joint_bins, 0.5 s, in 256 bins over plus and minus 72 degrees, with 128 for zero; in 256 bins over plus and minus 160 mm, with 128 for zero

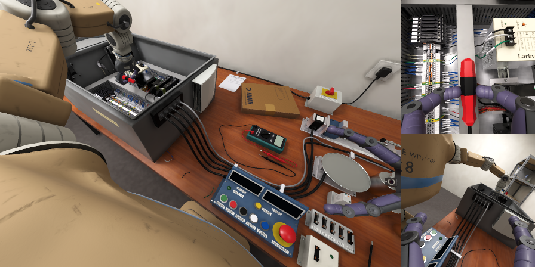R joints 48 45 -25 110 -67 45 121, 318 -110 1027, -26 96 -10, 87 28 41, 126, tips 0 -74 146, 0 74 147. L joints 121 55 -136 55 -75 1 -92, 420 689 888, 7 42 -90, 100 -1 7, 18, tips 0 18 130, 0 -16 130. Torso joints 403. Camera 94 42 1264, 51 34 -79, 55 -84 0

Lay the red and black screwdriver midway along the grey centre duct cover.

128 128 128 128 128 128 128 255 128 128 128 128 128 128 104 119 138 100 132 133 116 6 128 128 128 128 128 128 128
